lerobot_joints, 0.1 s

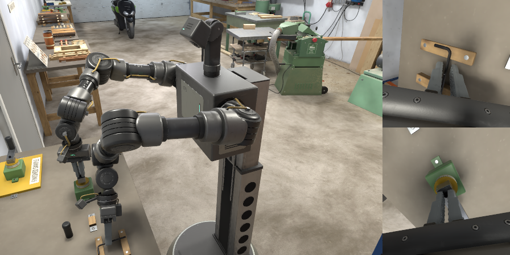R joints 106 1 -119 74 -67 23 -92, 587 -61 107, -1 -1 -100, 97 -25 0, 8. L joints 103 2 -137 98 -73 -2 -1, 536 231 26, 17 49 -85, -1 -87 -50, 15. Torso joints 763. Base. Camera 524 908 807, -34 -80 -50, -92 40 0
{"right_j1.pos": 106.2, "right_j2.pos": 0.7, "right_j3.pos": -118.9, "right_j4.pos": 74.1, "right_j5.pos": -66.9, "right_j6.pos": 23.4, "right_j7.pos": -91.6, "right_grip.pos": 7, "left_j1.pos": 103.4, "left_j2.pos": 1.8, "left_j3.pos": -136.6, "left_j4.pos": 97.6, "left_j5.pos": -73.0, "left_j6.pos": -1.5, "left_j7.pos": -1.2, "left_grip.pos": 13, "t1.pos": 763.1, "forward.pos": 0.0, "left.pos": 0.0, "turn_left.pos": 0.0}

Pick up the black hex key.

{"right_j1.pos": 103.6, "right_j2.pos": 1.7, "right_j3.pos": -113.5, "right_j4.pos": 72.6, "right_j5.pos": -71.8, "right_j6.pos": 19.5, "right_j7.pos": -63.4, "right_grip.pos": 5, "left_j1.pos": 103.1, "left_j2.pos": 1.8, "left_j3.pos": -136.7, "left_j4.pos": 97.3, "left_j5.pos": -72.9, "left_j6.pos": -1.7, "left_j7.pos": -1.4, "left_grip.pos": 13, "t1.pos": 763.2, "forward.pos": 0.0, "left.pos": 0.0, "turn_left.pos": 0.0}
